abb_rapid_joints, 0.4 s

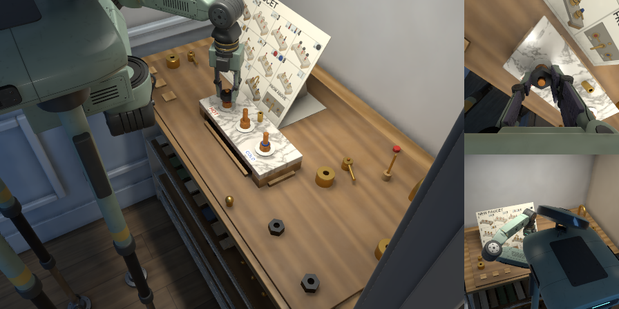R joints -83 110 68 136 60 90 -102, 520 42 121, -1 0 -100, 70 -71 0, 33. Torso joints 616. Base. Camera 80 -755 838, 34 59 -73, 87 -50 0
MoveAbsJ [-82.9,109.8,68.0,136.0,60.4,90.2,-101.9], vmax, fine, tool0;
g_MoveTo 33.1;
Set_torso [615.8];
Set_base [0.0,0.0,0.0];

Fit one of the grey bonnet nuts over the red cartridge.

MoveAbsJ [-82.8,109.0,70.6,137.4,62.8,88.5,-102.4], vmax, fine, tool0;
g_MoveTo 0.0;
Set_base [0.0,-0.2,0.0];
